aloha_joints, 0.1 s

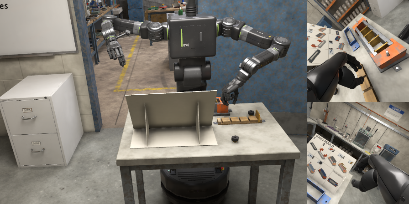R joints 65 116 -66 126 116 -24 -8, 361 -399 347, 37 26 -89, 89 16 42, 27, tips 14 26 125, 23 68 126, 6 67 125, -10 40 66, -21 39 59. L joints 63 53 -78 103 95 -60 -47, 399 164 105, 1 8 -100, -1 100 8, 22, tips 15 -28 125, 24 -65 125, 6 -65 125, -10 -40 66, -21 -39 60. Torso joints 375. Base. Camera 1844 -164 765, -91 -5 -40, -3 100 -7
[1.100, 0.921, -1.356, 1.806, 1.659, -1.047, -0.828, 0.23, 0.015, -0.028, 0.125, 0.024, -0.065, 0.125, 0.006, -0.065, 0.125, -0.010, -0.040, 0.066, -0.021, -0.039, 0.060, 1.139, 2.018, -1.145, 2.205, 2.027, -0.412, -0.131, 0.28, 0.014, 0.026, 0.125, 0.023, 0.068, 0.126, 0.006, 0.067, 0.125, -0.010, 0.040, 0.066, -0.021, 0.039, 0.059, 0.375, 0.000, 0.000, 0.000]

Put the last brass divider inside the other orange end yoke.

[1.061, 0.999, -1.301, 1.689, 1.799, -1.094, -1.055, 0.23, 0.015, -0.028, 0.125, 0.024, -0.065, 0.125, 0.006, -0.065, 0.125, -0.010, -0.040, 0.066, -0.021, -0.039, 0.060, 1.138, 2.017, -1.144, 2.205, 2.026, -0.412, -0.130, 0.28, 0.015, 0.026, 0.125, 0.023, 0.068, 0.125, 0.005, 0.067, 0.126, -0.010, 0.040, 0.065, -0.021, 0.039, 0.059, 0.375, 0.000, 0.000, 0.000]
